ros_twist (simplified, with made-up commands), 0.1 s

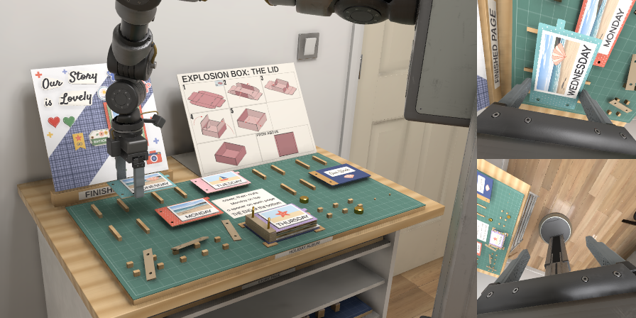R 304 -86 1318, 0 0 -100, 0 -100 0, 110. L 164 744 938, 0 0 -100, -64 -77 0, 93. Base. Camera -842 189 1448, 89 27 -37, 30 -95 3

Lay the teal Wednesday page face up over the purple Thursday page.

right_twist: {linear: {x: 0.000, y: 0.000, z: 0.000}, angular: {x: 0.00, y: 0.00, z: 0.00}}
right_gripper: {position: 0.110}
left_twist: {linear: {x: 0.037, y: -0.228, z: 0.000}, angular: {x: 0.00, y: 0.00, z: 0.00}}
left_gripper: {position: 0.088}
cmd_vel: {linear: {x: 0.000, y: 0.000}, angular: {z: 0.00}}
